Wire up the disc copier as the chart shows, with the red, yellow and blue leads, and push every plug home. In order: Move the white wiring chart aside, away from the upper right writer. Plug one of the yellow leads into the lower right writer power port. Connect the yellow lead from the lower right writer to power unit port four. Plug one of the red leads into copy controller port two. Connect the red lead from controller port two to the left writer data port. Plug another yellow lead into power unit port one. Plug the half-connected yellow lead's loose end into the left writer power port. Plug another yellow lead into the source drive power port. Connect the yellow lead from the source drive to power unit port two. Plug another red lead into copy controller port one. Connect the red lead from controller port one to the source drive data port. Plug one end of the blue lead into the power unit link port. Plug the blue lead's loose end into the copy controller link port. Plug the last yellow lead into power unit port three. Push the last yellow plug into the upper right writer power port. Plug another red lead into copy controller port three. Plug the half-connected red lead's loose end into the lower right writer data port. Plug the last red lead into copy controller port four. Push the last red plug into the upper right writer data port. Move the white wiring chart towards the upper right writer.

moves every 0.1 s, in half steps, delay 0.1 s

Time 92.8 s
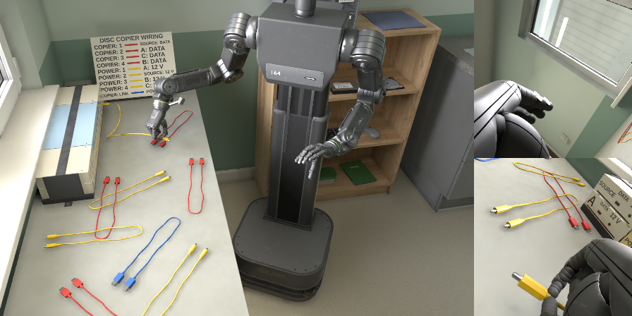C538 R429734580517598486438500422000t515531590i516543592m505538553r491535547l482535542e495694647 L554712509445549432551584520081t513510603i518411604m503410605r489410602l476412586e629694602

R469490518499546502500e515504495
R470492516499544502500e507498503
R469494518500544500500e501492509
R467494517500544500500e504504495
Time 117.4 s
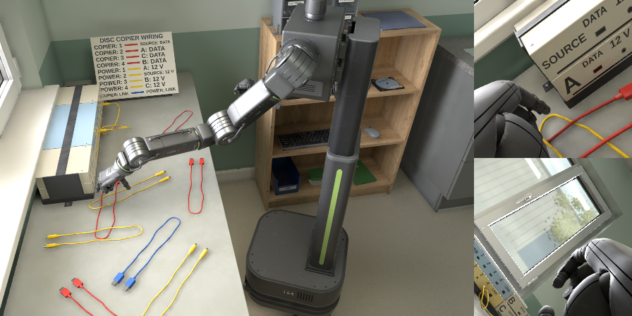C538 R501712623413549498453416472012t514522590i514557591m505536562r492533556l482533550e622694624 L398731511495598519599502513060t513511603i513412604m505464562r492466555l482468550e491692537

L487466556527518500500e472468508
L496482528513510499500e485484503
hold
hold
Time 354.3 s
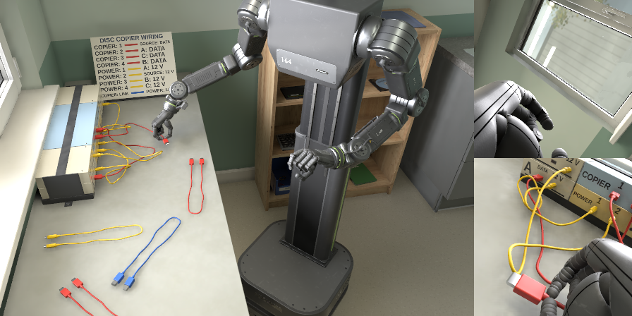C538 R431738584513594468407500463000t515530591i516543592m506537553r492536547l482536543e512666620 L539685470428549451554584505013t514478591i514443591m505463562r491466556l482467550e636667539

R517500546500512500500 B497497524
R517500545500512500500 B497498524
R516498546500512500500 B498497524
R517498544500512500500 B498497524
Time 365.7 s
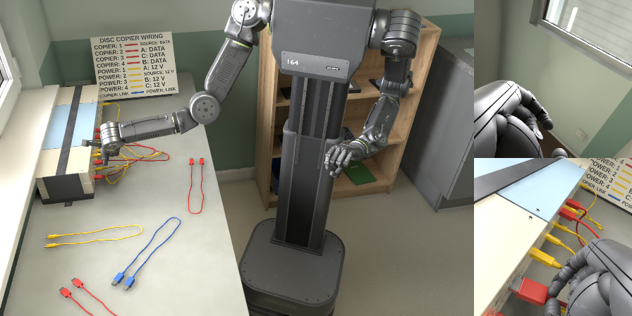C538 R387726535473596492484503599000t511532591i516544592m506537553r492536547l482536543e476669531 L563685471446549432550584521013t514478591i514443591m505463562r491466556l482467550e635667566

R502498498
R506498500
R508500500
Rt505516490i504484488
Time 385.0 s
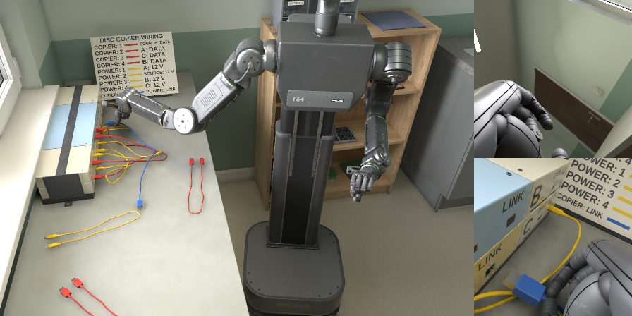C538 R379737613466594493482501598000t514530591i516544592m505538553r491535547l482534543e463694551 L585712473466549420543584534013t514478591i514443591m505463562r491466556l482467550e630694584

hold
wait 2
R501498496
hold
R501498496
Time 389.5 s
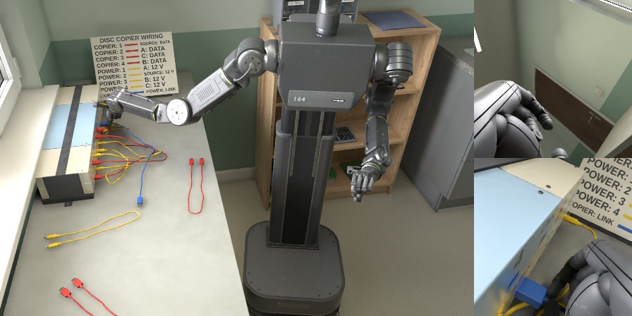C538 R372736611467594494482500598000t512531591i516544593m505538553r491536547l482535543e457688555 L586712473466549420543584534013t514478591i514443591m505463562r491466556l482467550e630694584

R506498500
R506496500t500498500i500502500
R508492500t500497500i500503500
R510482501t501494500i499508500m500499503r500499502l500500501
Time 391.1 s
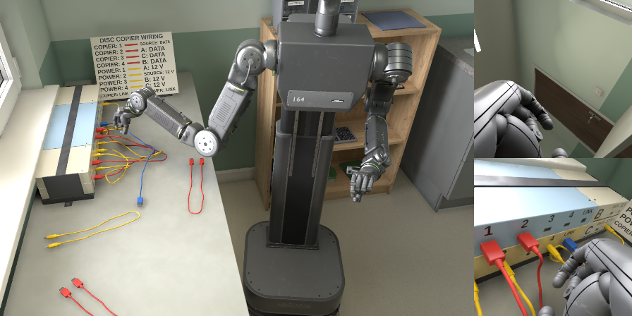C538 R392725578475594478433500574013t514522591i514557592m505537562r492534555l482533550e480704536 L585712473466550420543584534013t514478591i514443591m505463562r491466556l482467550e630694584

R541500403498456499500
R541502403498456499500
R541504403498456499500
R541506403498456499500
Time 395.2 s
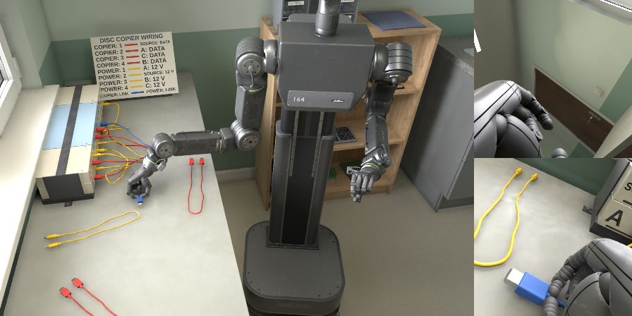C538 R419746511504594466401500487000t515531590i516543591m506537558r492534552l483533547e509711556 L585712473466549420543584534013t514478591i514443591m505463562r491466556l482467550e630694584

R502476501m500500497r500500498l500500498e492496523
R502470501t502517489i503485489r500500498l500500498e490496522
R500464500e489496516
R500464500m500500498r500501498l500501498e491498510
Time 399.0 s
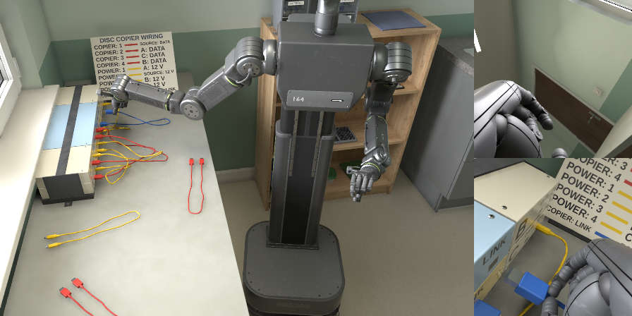C538 R378728618472596495486501599000t514531590i516543591m506538553r492535547l482535543e466690573 L585712473466549420543584534013t514478591i514443591m505463562r491466556l482467550e630694584

hold
R499498498
R492496498
R490496497
R490496497
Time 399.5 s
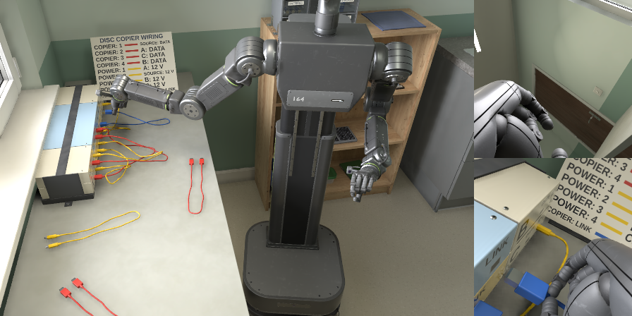C538 R377728618472596495486501599000t514531590i516543591m506538553r492535547l482535543e465689573 L585712473466549420543584534013t514478591i514443591m505463562r491466556l482467550e630694584

R490496497
R490496497
R492496498
R492498498
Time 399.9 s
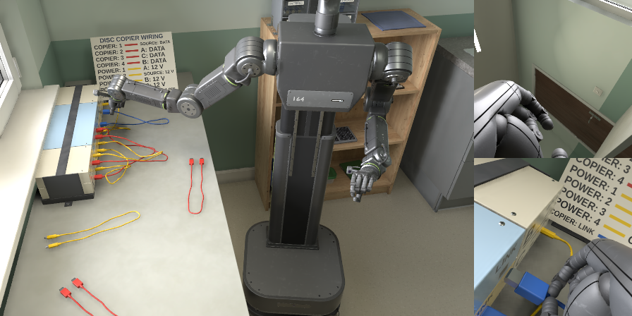C538 R375728618472596495486501599000t514531590i516543591m506538553r492535547l482535543e463688573 L585712473466549420543584534013t514478591i514443591m505463562r491466556l482467550e630694584

R493498496
R495498496
hold
R499496498
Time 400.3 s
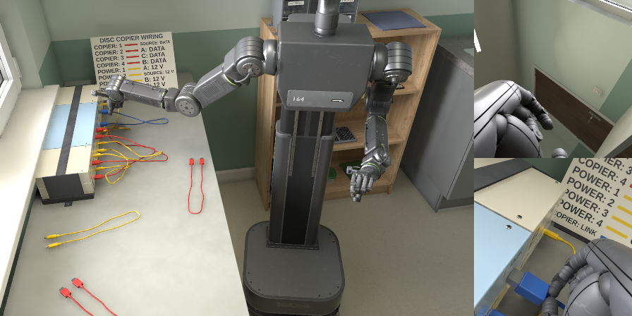C538 R374728618472596495486501599000t514531590i516543591m506538553r492535547l482535543e462686573 L585712473466549420543584534013t514478591i514443591m505463562r491466556l482467550e630694584

hold
hold
R501496498
R499492496
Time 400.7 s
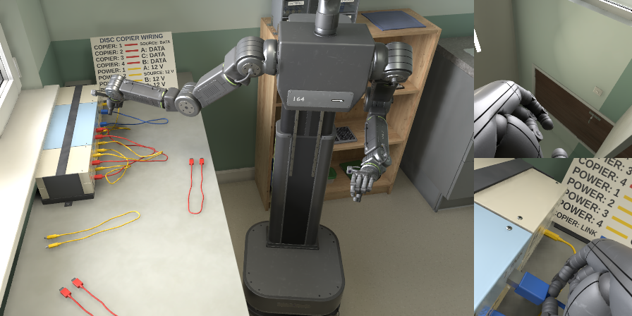C538 R373728618472596495486501599000t514531590i516543591m506538553r492535547l482535543e462686573 L585712473466549420543584534013t514478591i514443591m505463562r491466556l482467550e630694584

R499488496
R499486496
R497488495
R493492494
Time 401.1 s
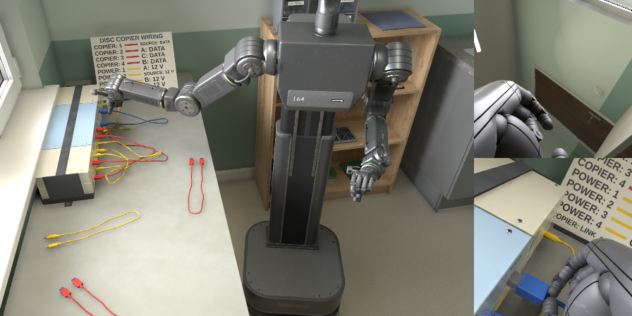C538 R373727617472596495486501599000t514531590i516543591m506538553r492535547l482535543e462686573 L585712473466549420543584534013t514478591i514443591m505463562r491466556l482467550e630694584

R491494495
R489496495
R491496495
R489494495
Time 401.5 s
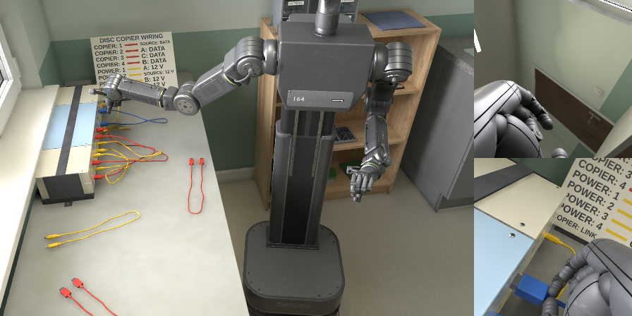C538 R372726617472596495486501599000t514531590i516544591m506538553r492535547l482535543e461685573 L585712473466549420543584534013t514478591i514443591m505463562r491466556l482467550e630694584

R489496493
R488496492t505518489i504484488r499501499
R486498492
R482496491
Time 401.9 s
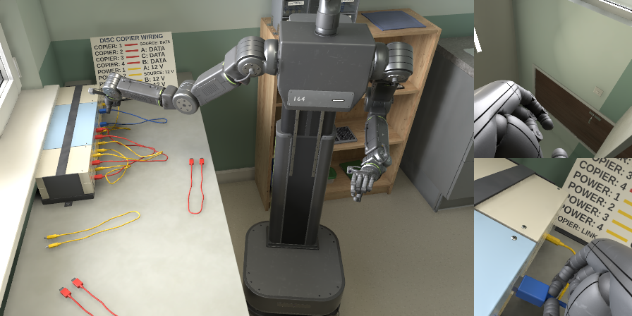C538 R372726617472596495486501599000t513531590i516544592m506538553r492536547l482535543e460684573 L586712474466549420543584533013t514478591i514443591m505463562r491466556l482467550e630694584

hold
R489496495
R489496495
hold
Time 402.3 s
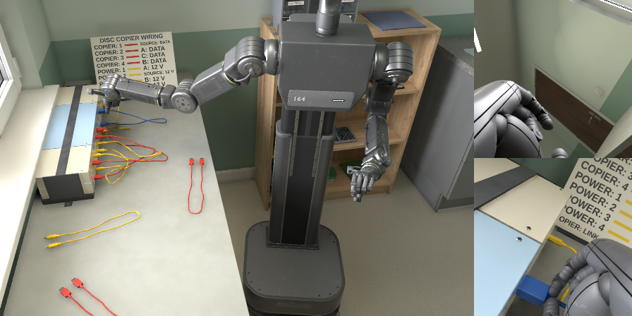C538 R371726617472596495486501599000t513531591i516544592m506538553r491536547l482535543e458683572 L586712473466549420543584534013t514478591i514443591m505463562r491466556l482467550e630694584

hold
R497496497t504516490i503485489m500500501r500500501l500500501
R502498499t503506495i501496495m500498503r500499503l501499503
R504498499500500500500t502495499i499509499m500500505r500498506l501498506
Rt501490501i498513500m500499505r500498507l500499504
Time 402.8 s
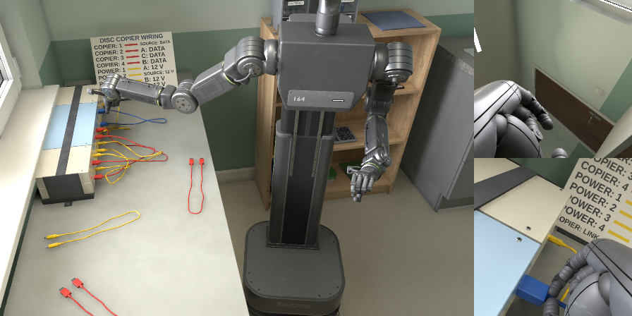C538 R371726617472596495486501599000t513531590i516544592m506537554r491536548l482535544e459684572 L586712473466549420543584534013t514478591i514443591m505463562r491466556l482467550e630694584

R504494499t501489502i498514501
R506492500t501490502i499508501m500500505l500500501
R511482499t501496500i500502500r500500501l500500501
R516468500t500501499i500499500
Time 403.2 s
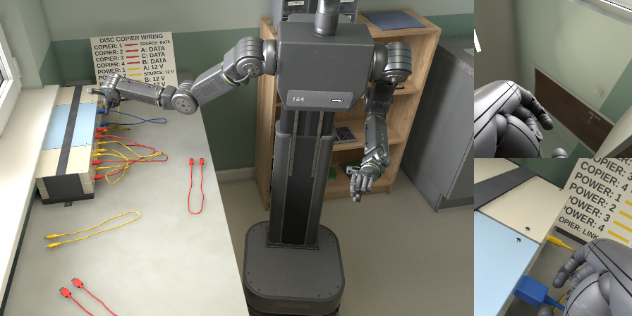C538 R371725617472596495486501599015t514520591i514558592m506536559r491534555l482534548e460684573 L585712473466549420543584534013t514478591i514443591m505463562r491466556l482467550e630694584

R532450503l500500501
R548440507
R558450508l501500501
R558466510e533530494
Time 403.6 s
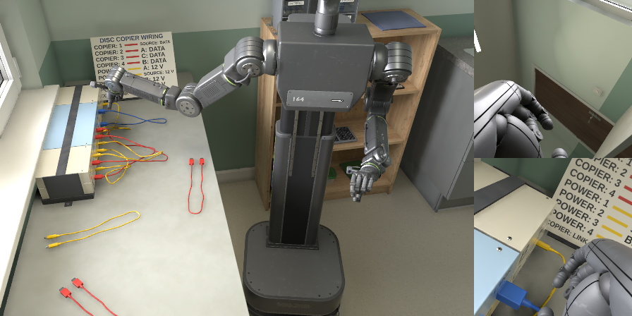C538 R376718618472596495486501599014t514521591i514557591m506537562r491534555l481533549e464688573 L585712473466549420543584534013t514478591i514443591m505463562r491466556l482467550e630694584

R540484507e520522489
Rl500499501
R506498500
hold
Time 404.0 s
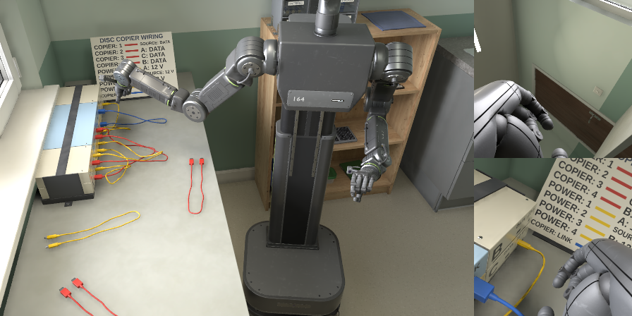C538 R384714619472596495486501599013t514521590i514557591m506537562r491534555l482533550e468692572 L585712473466549420543584534013t514478591i514443591m505463562r491466556l482467550e630694584

hold
hold
hold
R501498498502500501500
R498492499509496498500
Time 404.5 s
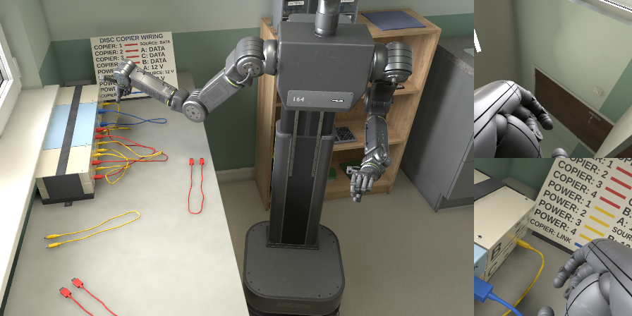C538 R384714619472596495486501599013t514521590i514557591m506537562r491534555l482532550e468692572 L585712473466549420543584534013t514478591i514443591m505463562r491466556l482467550e630694584

R495482503522488496500
R491468504539476492500
R485456500555466488500e516504517
R477444492573454485500e519504520
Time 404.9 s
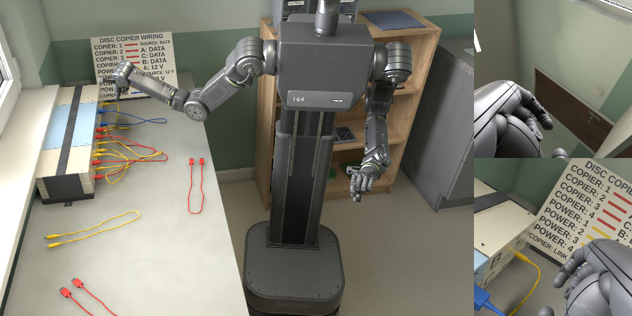C538 R382710620475597509477485596013t514521590i514557591m506537562r491534555l482532550e469692574 L585712473466549420543584534013t514478591i514443591m505463562r491466556l482467550e630694584

R469434477589444479500e524504525
R463430453605432473500e532502534
R463434422621424467500e539502540
R468446383633416462500e546500546
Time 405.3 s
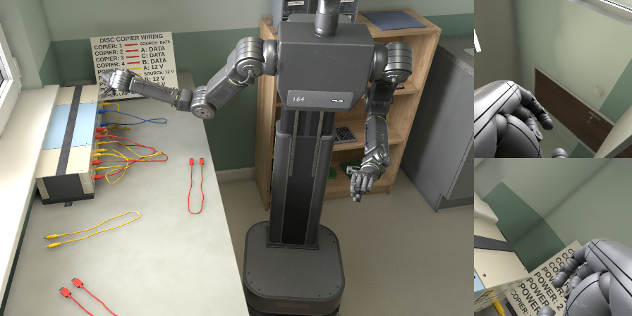C538 R376698617477581554441445559013t514521590i514557591m506537562r491534555l482532550e473693578 L585712473466549420543584534013t514478591i514443591m505463562r491466556l482467550e630694584

R479470341644408459500e553498550
R503506302653402457500e559494556
R539554266659392459500e568488562
R593612237642374464500e581484566
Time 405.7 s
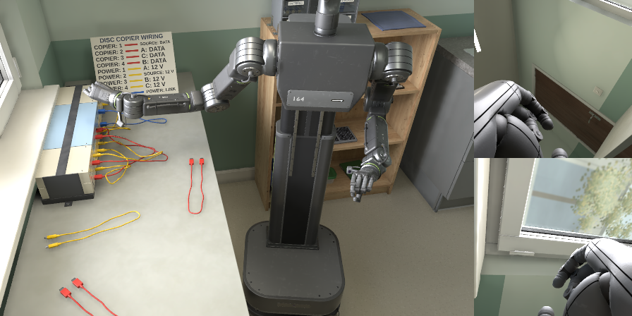C538 R373692588449522583419455462013t514521590i514557591m506537562r491534555l482532551e482692587 L585712473466549420543584534013t514478591i514443591m505463562r491466556l482467550e630694584

R646654241587362464500e594484559
R675656278504370449500e596492543
R675618322429394427500e591500523
R665564352383418404500e583508506
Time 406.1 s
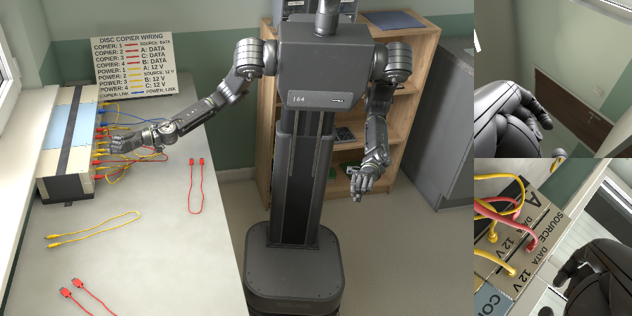C538 R396717542405514526473495404013t514521590i514557591m506537562r491534555l482532551e498691597 L585712473466549420543584534013t514478591i514443591m505463562r491466556l482467550e630694584

R663512368365432388500e575514492
R676472372364432376500e569518482
R723438344373416372500e559522475
R759436320409404400500
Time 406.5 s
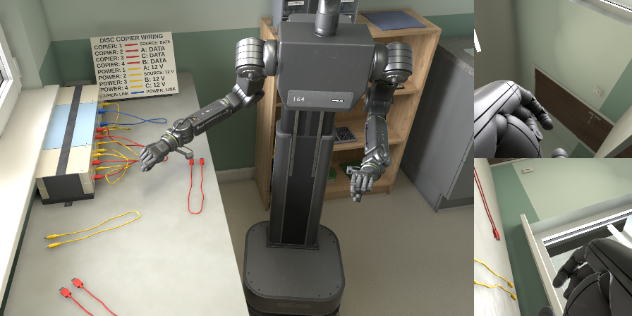C538 R429721515440564452486433427013t514521590i514557591m506537562r491534555l482532551e513692597 L585712473466549420543584534013t514478591i514443591m505463562r491466556l482467550e630694584

R760462325450408449500e498514483
R737488356479424492500e475508491
R713502395492440514500e466502497
R700502428494448521500e464500503
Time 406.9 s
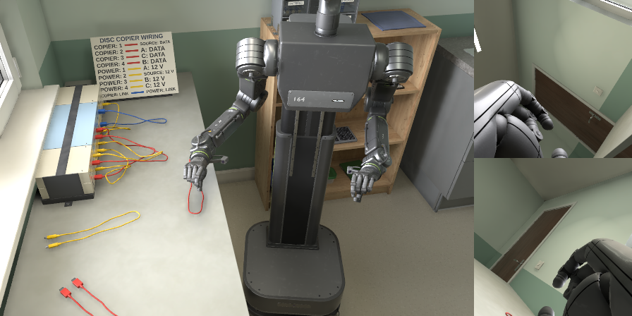C538 R476715484494555417497416445013t514521590i514557591m506537562r491534555l482532551e516695594 L586712473466549420543584534013t514478591i514443591m505463562r491466556l482467550e630694584

R689498454494454521500e466498503
R673494475493460519500e468498504
R654490490491464516500e470496502
R632490501492470514500e472496503
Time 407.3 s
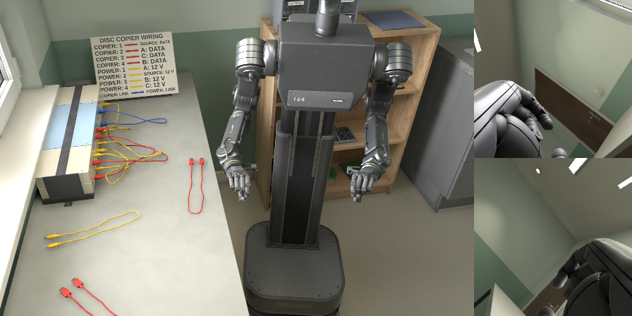C538 R510714476509552415522416451013t514521590i514557591m506537562r491534555l482532551e511695594 L586712473466549420543584534013t514478591i514443591m505463562r491466556l482467550e630694584

R610488507493474511500e477496502
R586490511496480507500e479498502
R563492511496484505500e483498502
R540494507
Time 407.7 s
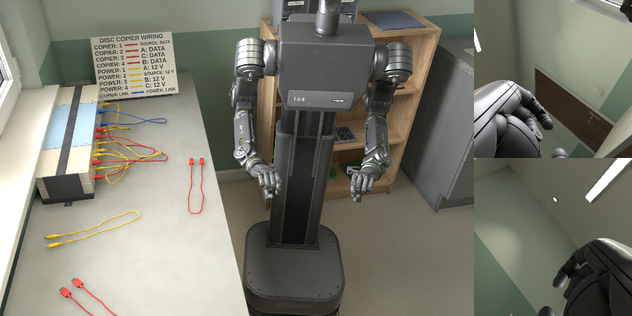C538 R529712477518550415535416458013t514521590i514557591m506537562r491534555l482532551e508694595 L586712473466549420543584534013t514478591i514443591m505463562r491466556l482467550e630694584

R520498503
R506500500500496500500
R502500501500498500500
hold
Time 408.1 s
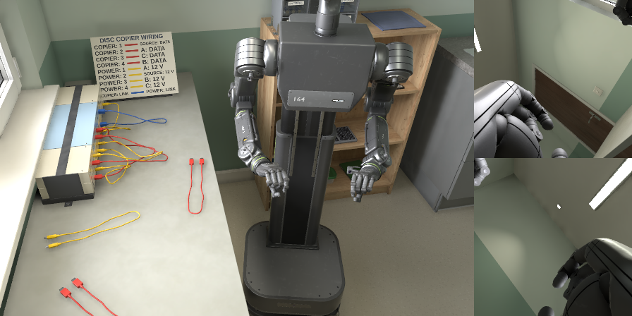C538 R533712478520549415537416460013t514521590i514557591m506537562r491534555l482532551e507694595 L586712473466549420543584534013t514478591i514443591m505463562r491466556l482467550e630694584

hold
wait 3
R498502499
hold
hold
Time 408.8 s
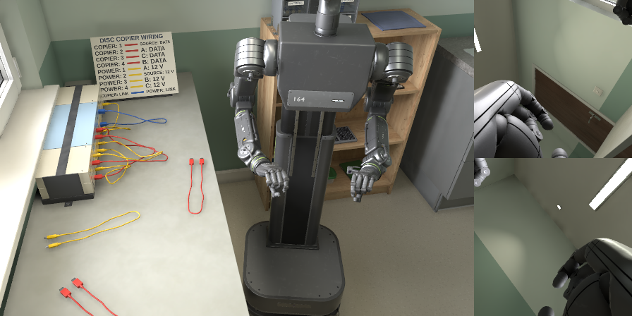C538 R533712478520549415537416460013t514521590i514557591m506537562r491534555l482532551e507694595 L586712473466549420543584534013t514478591i514443591m505463562r491466556l482467550e630694584

hold
B500500498
B499499492
B498497483
B496495472
B495494462
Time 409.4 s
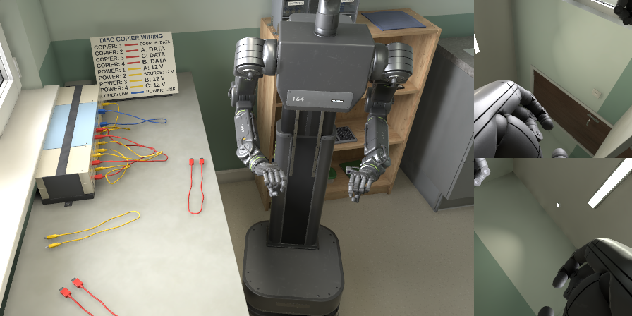C538 R531712479518549415536416459013t514521590i514557591m506537562r491534555l482532551e507694597 L583712473464549421544584533013t514478591i514443591m505463562r491466556l482467550e630694583

B494493453
B493492445
B491491438
B490490431
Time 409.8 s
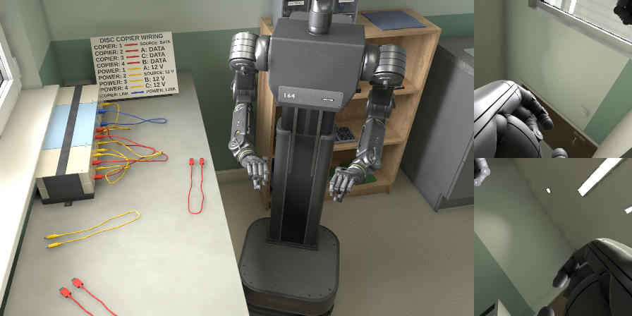C538 R517712488506549413530416455013t514521590i514557591m506537562r491534555l482532551e510694607 L568712475453549427548584526013t514478591i514443591m505463562r491466556l482467550e630694577

B490489426
B490488423
B489488422
B489488421
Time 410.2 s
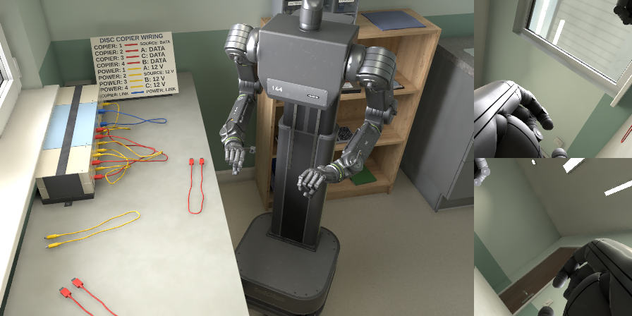C538 R498712505487549414519416449013t514521590i514557591m506537562r491534555l482532551e518694623 L545712481438549439552584515013t514478591i514443591m505463562r491466556l482467550e628694567

B489489422
B490489424
B490489428
R499500498 B491490433
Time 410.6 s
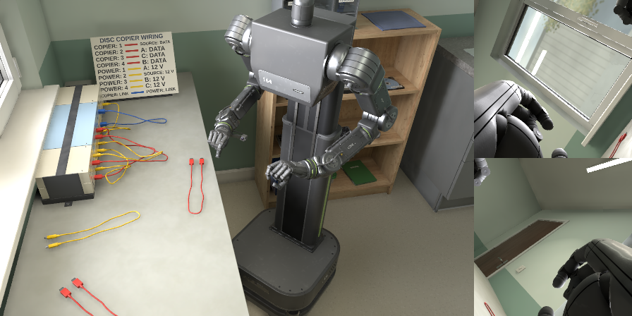C538 R483712528467549419507416446013t514521590i514557591m506537562r491534555l482532551e530694638 L523712494426549455555584502013t514478591i514443591m505463562r491466556l482467550e624694558

B492491439
B493492446
B494493454
B495494464
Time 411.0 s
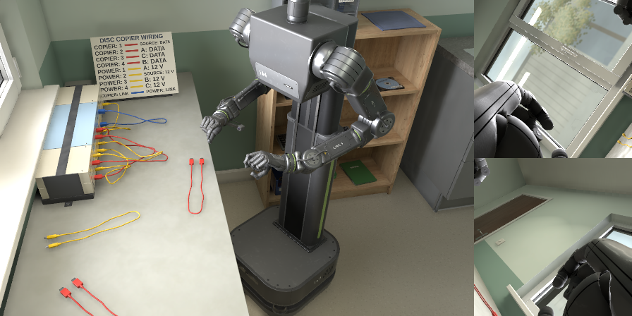C538 R475712549452549427497416446013t514521590i514557591m506537562r491534555l482532551e542694648 L508712507419549470554584492013t514478591i514443591m505463562r491466556l482467550e619694551

B496496474
B498498484
B500499493
B500499493
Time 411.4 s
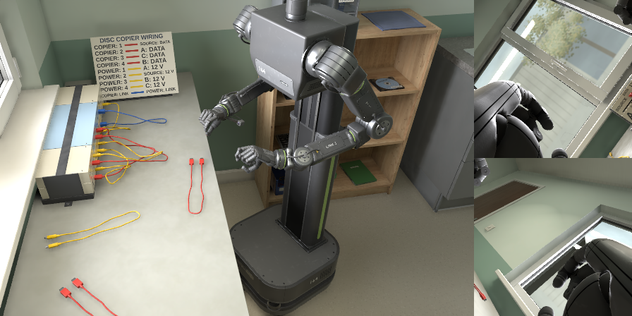C538 R473712558446549431492416446013t514521590i514557591m506537562r491534555l482532551e548694651 L502712514416549477553584487013t514478591i514443591m505463562r491466556l482467550e617694548

B500497486
B501495475
B502493465
B502492456
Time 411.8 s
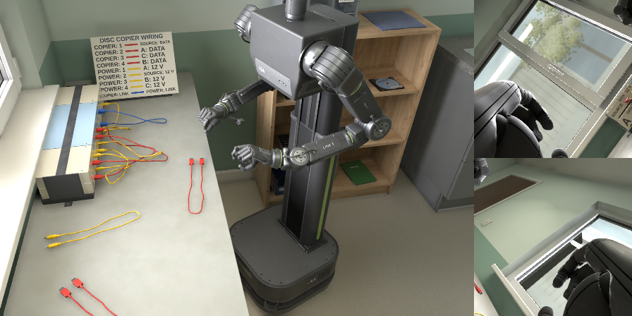C538 R471712563443549434490416447013t514521590i514557591m506537562r491534555l482532551e550694652 L498712517415549481552584485013t514478591i514443591m505463562r491466556l482467550e614694547

B502490447
B502489440
B502487434
B503486428
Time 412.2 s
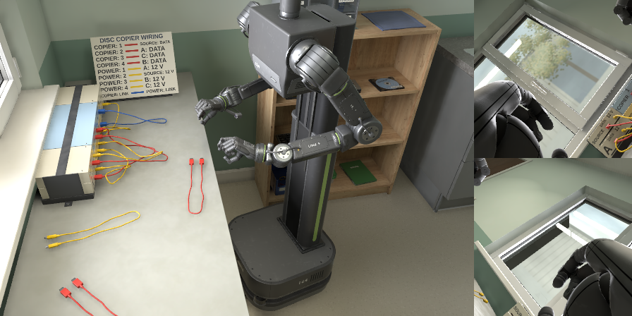C538 R466712579434549444481416449013t514521590i514557591m506537562r491534555l482532551e558694656 L486712530413549494549584477013t514478591i514443591m505463562r491466556l482467550e605694541

B503486424
B502485422
B502485421
B503485421
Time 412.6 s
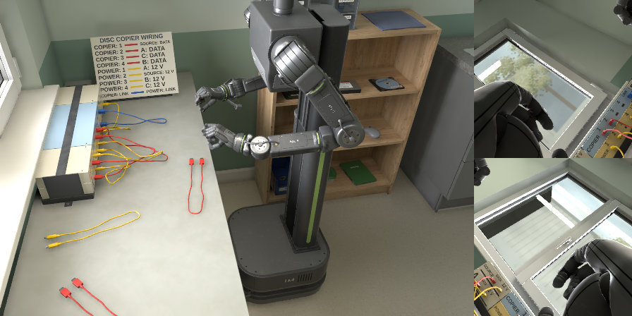C538 R463712605423549460470416455013t514521590i514557591m506537562r491534555l482532551e571694658 L471712553414550514543584466013t514478591i514443591m505463562r491466556l482467550e590694536

B503485422
B502486425
B502487429
B502488434
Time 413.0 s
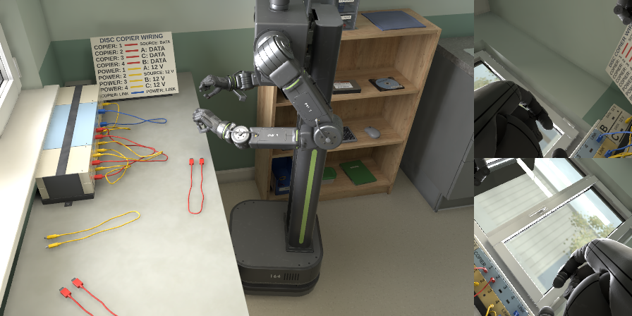C538 R467712632415549479460416463013t514521590i514557591m506537562r491534555l482532551e584694658 L462712579420550534534584457013t514478591i514443591m505463562r491466556l482467550e574694535

B502489441
B502490448
B502491456
B502493466
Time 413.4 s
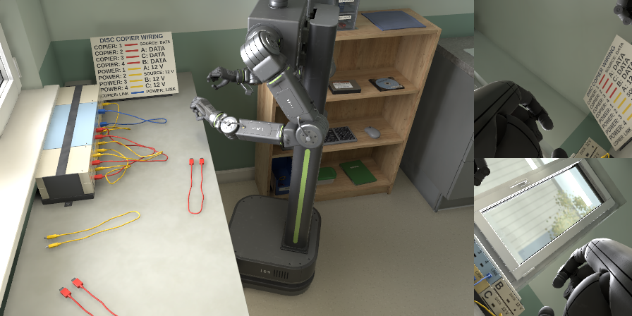C538 R474712651413549495454416471013t514521590i514557591m506537562r491534555l482532551e594694655 L460712600427549548525584452013t514478591i514443591m505463562r491466556l482467550e561694536

B501496476
B500498485
hold
hold
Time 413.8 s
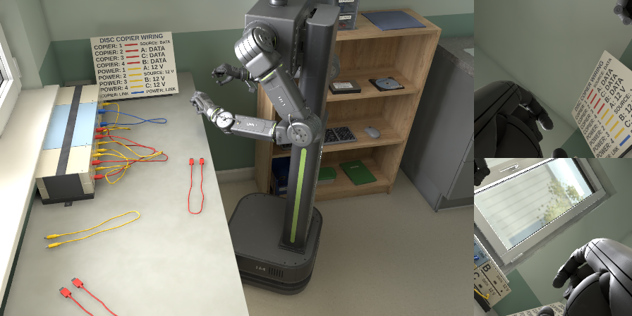C538 R478712659413549502452416475013t514521590i514557591m506537562r491534555l482532551e598694654 L460712609432550553521584450013t514478591i514443591m505463562r491466556l482467550e556694537

hold
hold
hold
E508500
E526500
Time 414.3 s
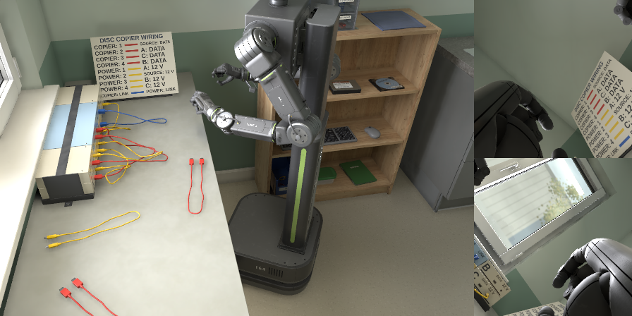C538 R479712659413549502452416475013t514521590i514557591m506537562r491534555l482532551e598694654 L460712609432549554521584450013t514478591i514443591m505463562r491466556l482467550e556694537

E552500
E581500
E608500
E631500
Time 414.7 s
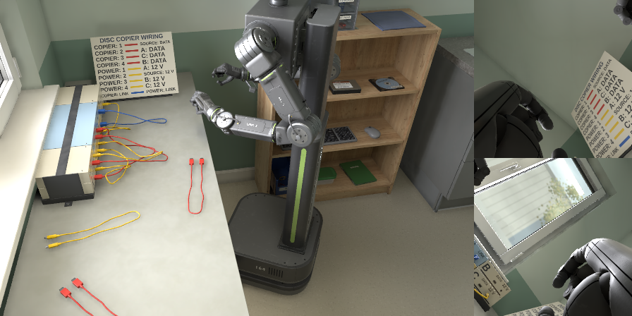C538 R479712659413549502452416475013t514521590i514557591m506537562r491534555l482532551e598694654 L460712609432549554521584450013t514478591i514443591m505463562r491466556l482467550e556694537

E649500
E662500
E668500
E667500
